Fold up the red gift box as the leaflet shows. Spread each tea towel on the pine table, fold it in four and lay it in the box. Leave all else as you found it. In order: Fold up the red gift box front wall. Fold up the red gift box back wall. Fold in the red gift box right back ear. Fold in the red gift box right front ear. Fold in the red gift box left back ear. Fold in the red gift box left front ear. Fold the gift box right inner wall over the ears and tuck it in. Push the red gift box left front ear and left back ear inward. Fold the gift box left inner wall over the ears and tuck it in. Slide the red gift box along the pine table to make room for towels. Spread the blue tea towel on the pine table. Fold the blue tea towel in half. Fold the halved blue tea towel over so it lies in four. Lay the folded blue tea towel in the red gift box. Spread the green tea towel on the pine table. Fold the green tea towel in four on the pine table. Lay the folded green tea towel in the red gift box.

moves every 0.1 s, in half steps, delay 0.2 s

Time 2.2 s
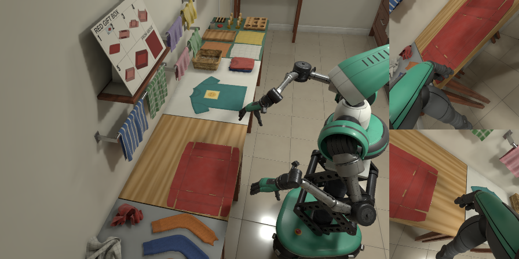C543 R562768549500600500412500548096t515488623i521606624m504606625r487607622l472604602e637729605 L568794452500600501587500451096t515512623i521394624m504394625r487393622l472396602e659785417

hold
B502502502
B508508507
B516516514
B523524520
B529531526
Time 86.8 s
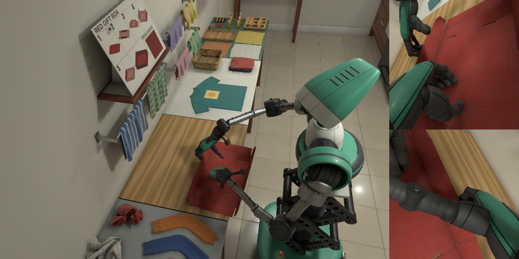C543 R503817532502600501406502467068t622501531i522584607m504584611r487578606l468597606e600771580 L517820489499600502522503402033t516470622i521422625m504422624r487417622l473415610e577791405

R521506491 Lt499514502i500498500
R516508493500494500500 L501532490t499515502i500497500
R512508495501494498500 L501532490m500498501
Lt499516503i499496501m500498501
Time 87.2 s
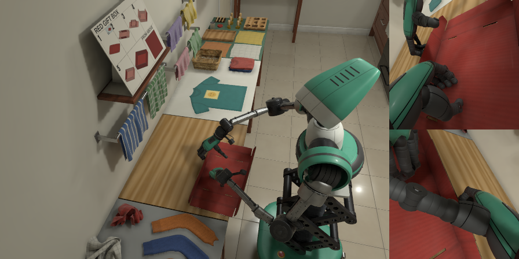C543 R506816531499600500407499463068t622501531i522585606m504584611r487578606l468597606e603771582 L518820489499600503522503402034t516471622i522423624m504420624r487417622l473415610e577791405

hold
hold
R507508495 Lt499517503i499495501m500497501
R510508495500500497500
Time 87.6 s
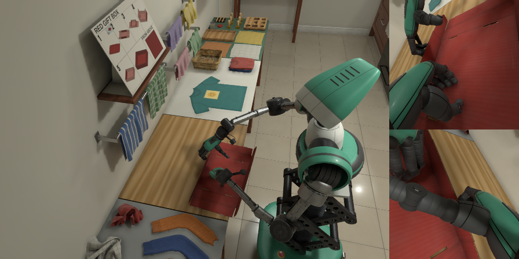C543 R507816531499600500408499462069t622501531i522585606m504584611r487578606l468597606e603771582 L518820489499600503522503402035t516471622i522423624m504420624r487417622l473415610e577791405

R514508493
R515508492
R516510490
R518512491
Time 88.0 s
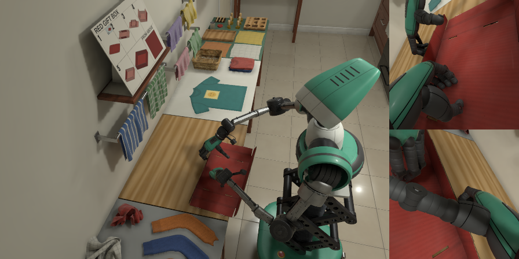C543 R508817530499600500407499463069t622501531i522586606m504584611r487578606l468597606e604771583 L518820489499600502522503402036t516472622i522422625m504420624r487417622l473415610e577791405

R518514491
R515516492
R515518492
R514518493
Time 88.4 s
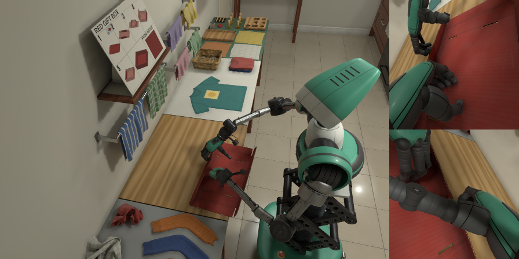C543 R511817529499600500407499463069t622501531i522586606m504584611r487578606l468597606e605772584 L518820489499600502522503402036t516472622i522422625m504420624r487417622l473415610e577791405

R512518495
R511516496
hold
hold
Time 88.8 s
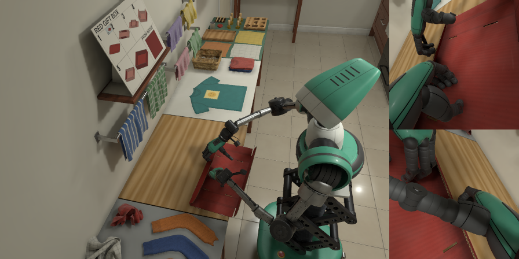C543 R512818528499600499407499463069t622501531i522585605m504584611r487578606l468597606e607773584 L518820489499600502522503402036t516472622i522422625m504420624r487417622l473415610e577791405

hold
hold
hold
hold
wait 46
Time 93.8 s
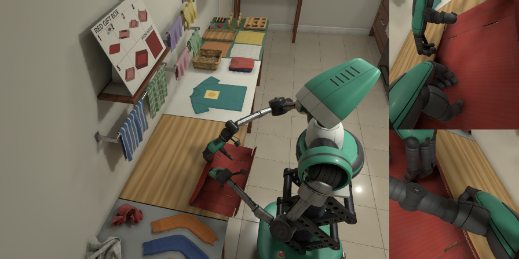C543 R512818528499600499407499463069t622501531i522586605m504584611r487578606l468597606e607773584 L518820489499600502522503402036t516472622i522422625m504420624r487417622l473415610e577791405

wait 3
R497510497
R486504501
R475500508502498494500
R464500514
R457502524
R453502528
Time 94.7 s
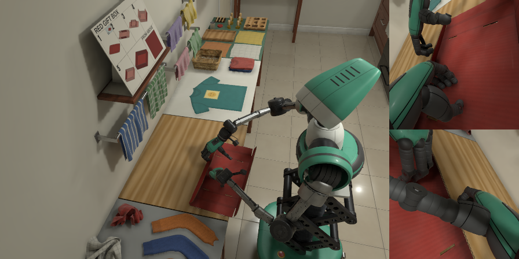C543 R509817529501600500408501462067t622501531i523582605m504584611r487578606l468597606e603772582 L518820489499600502522503402037t516472622i521422625m504419625r487417622l473415610e577791405

R461496530
R476490529
R489478532
R497468537
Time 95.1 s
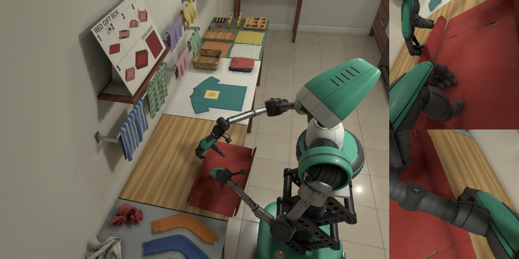C543 R501816535502600500408501462066t622501531i523580605m504584611r487578606l468597606e599770580 L518820489499600502522502402037t516473622i521422625m504419625r487417622l473415610e577791405

R502464541
R504466545e512478526
R505476546e515480526
R505486546501502498500
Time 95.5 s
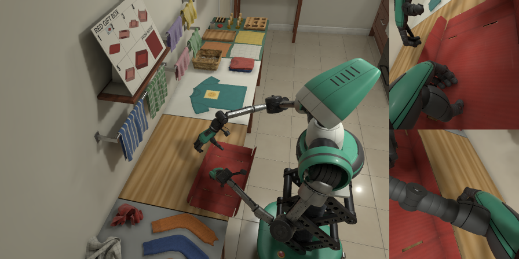C543 R501809543501600500408501462066t622501531i523580605m504584611r487578606l468597606e601766585 L518820489499600502522502402037t516473622i521422625m504419625r487417622l473415610e577791405

R505494546501504498500
R504496548500506500500
R504498545
R505500538500504500500
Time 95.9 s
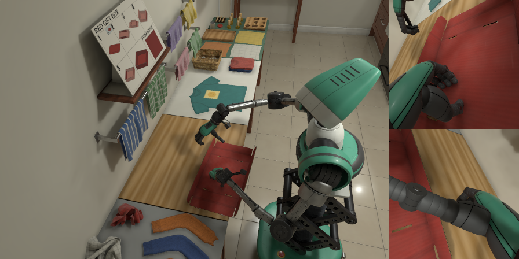C543 R503806553501600501407501463066t622501531i523580605m504584611r487578606l468597606e605764589 L518820489499600502522502402037t516473622i522422625m504419625r487417622l473415610e577791405

R504502532
R502502523500502497500
R498502514
hold
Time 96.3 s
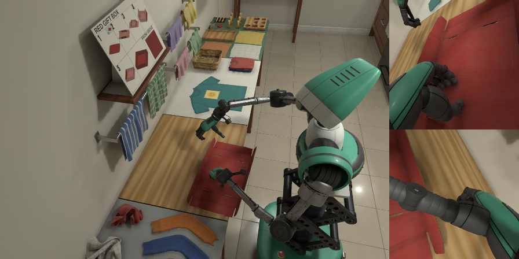C543 R504805561501600501406501466066t622501531i523580605m504584611r487578606l468597606e607763591 L518820489499600502522502402037t516473622i521422625m504419625r487417622l473415610e577791405

hold
hold
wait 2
R493504499
hold
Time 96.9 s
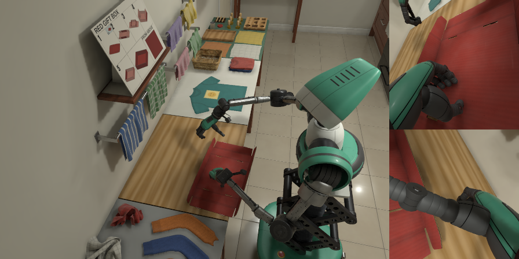C543 R504805562502600501406502466066t622501531i523580605m504584611r487578606l468597606e607763591 L518820489499600502522502402037t516473622i521422625m504419625r487417622l473415610e577791405

R494504498
hold
hold
hold
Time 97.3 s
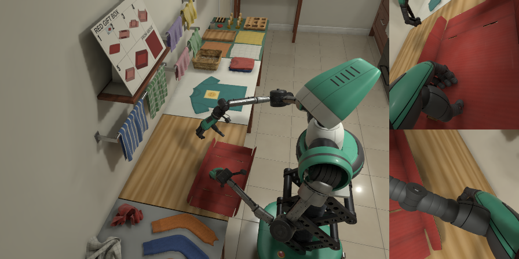C543 R504806561502600501406502466066t622501531i523580605m504584611r487578606l468597606e607763591 L518820489499600502522502402037t516473622i521422625m504419625r487417622l473415610e577791405

Rt501505503i500504502m500501500
Rt500528514i501520508m500512506r500504503l499502499
Rt486561529i502541506m500536508r499523509l498504498
Rt458583536i503552493m500557497r497548504l495517489
Rt437575529i503541485m500553486r497553494l494522483
Rr497539486l494520482
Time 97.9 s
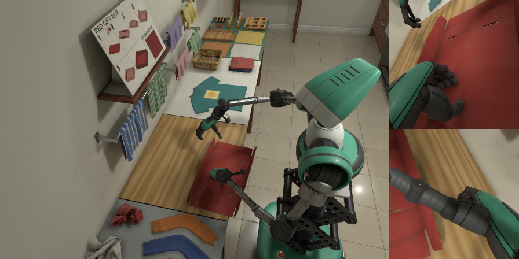C543 R504806561502600501406502466054t619541551i525611614m504608620r486592613l467599605e607763591 L518820489499600502522502402037t516473622i521422625m504419625r487417622l473415610e577791405

Ri500506495m500508494r499519488l497508492
Rt490504502i498496504l498503496
Rt495493508i492473521m499478513r500493506l500499501
Rt492479513i490442529m499427514r502451520l502478512
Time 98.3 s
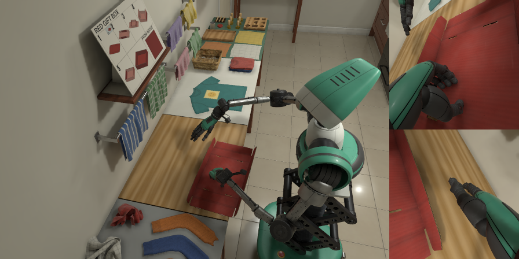C543 R504806561502600501406502466029t561601574i527641599m504649606r483641601l461618591e607763591 L518820489499600502522502402037t516473622i521422625m504419625r487417622l473415610e577791405

Rt482465512i493420520m501401480r506410499l510438506
Rt471456501i498436507m503423458r507412461l515425477
Rt473464495i500465498m502466459r504448450l512447456
Rt479475494i500489498
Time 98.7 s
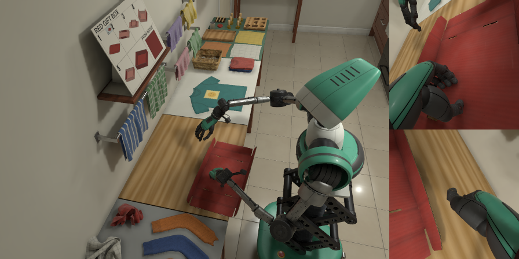C543 R504806561502600501406502466000t547576588i516574629m505560608r488570614l468574605e607763591 L518820489499600502522502402037t516473622i521422625m504419625r487417622l473415610e577791405

Rt491490496m500498493l503498484
Ri500497499m500499495r500500494l501500496
R496510502500500500500t498498498i501495498
R499522504
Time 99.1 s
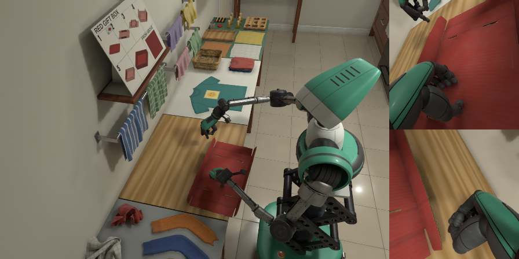C543 R504806561502600501406502466000t523546582i516553626m506544577r490540570l477538561e607763591 L518820489499600502522502402037t516473622i521422625m504419625r487417622l473415610e577791405

R503532505499500502500i501497499
R506536508i500497499
R509532505
R511522499499500502500
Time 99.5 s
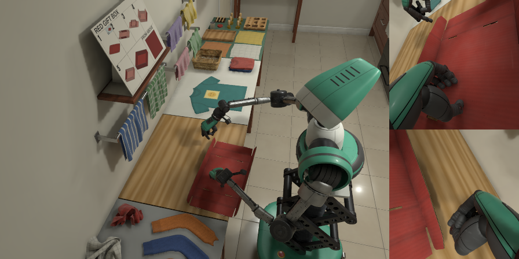C543 R505810562501600500406501466000t521544580i518548624m506543575r490540566l478539560e609765591 L518820489499600502522502402037t516473622i521422625m504419625r487417622l473415610e577791405

R519512493i500499500
R527500489
R533496486i500500501
R533494483i500501500
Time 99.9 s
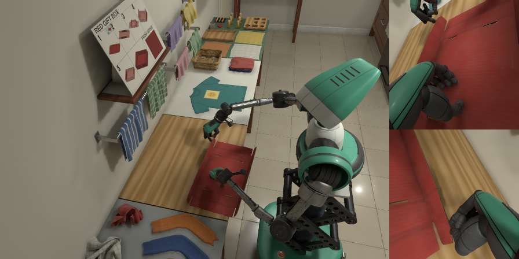C543 R509814562499600500406499466000t521544580i517546624m506543575r490540566l478539560e614766593 L518820489499600502522502402037t516473622i521422625m504419625r487417622l473415610e577791405

R531494479i500501500
R529494475i500502501
R524496471
R521498468i499503501
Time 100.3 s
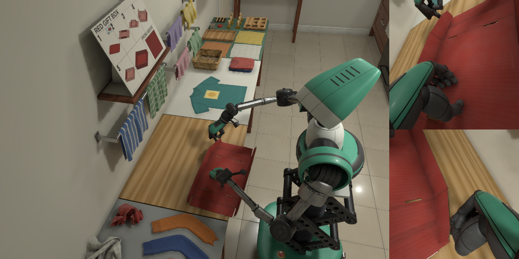C543 R516812558499600500406499466000t521544580i518546624m506543575r490540566l478539560e619765596 L518820489499600502522502402037t516473622i521422625m504419625r487417622l473415610e577791405

R517496467
R514498465e502496501
R509498461
R505498460
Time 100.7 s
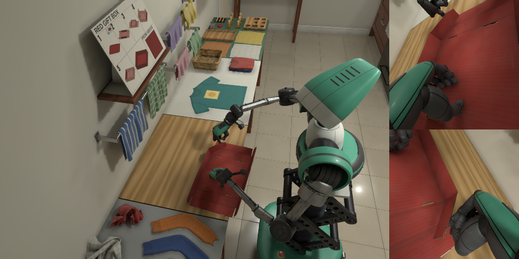C543 R521811552499600500406499466000t521544580i517549625m506543575r490540566l478539560e621765596 L518820489499600502522502402037t516473622i521422625m504419625r487417622l473415610e577791405

R501498459
R494496461
R488496461
R483496462
